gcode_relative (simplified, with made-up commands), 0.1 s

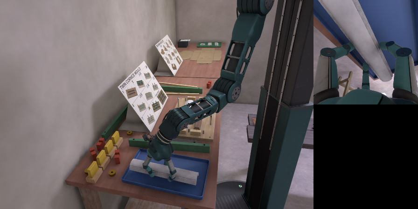R 491 201 51, 0 -1 -100, -100 -5 0, 70, tips 0 -40 153, 40 23 153, -37 21 153. Base. Camera 543 848 701, -7 -88 -47, -99 12 -8

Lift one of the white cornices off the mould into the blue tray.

G91 G1 X0.2 Y0.9 Z-1.1 A0.0 B0.0 C0.0 S54.8
